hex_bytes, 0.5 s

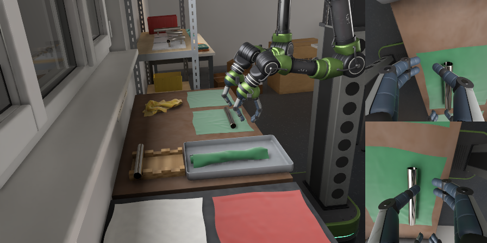R 204 516 1400, 0 100 -1, 98 0 21, 24, tips 0 -21 145, 12 20 146, -12 22 146. L 230 515 1209, 0 100 0, -98 -1 22, 24, tips 0 22 146, 12 -20 146, -12 -20 146. Base. Camera 1370, -3 39 92, 100 7 0

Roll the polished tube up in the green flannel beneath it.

8EC8C18DF8007FE780CE68007EA8018008188018007F47FF80B7FF8E280D81881CCD6800800800800800800800800800800800800
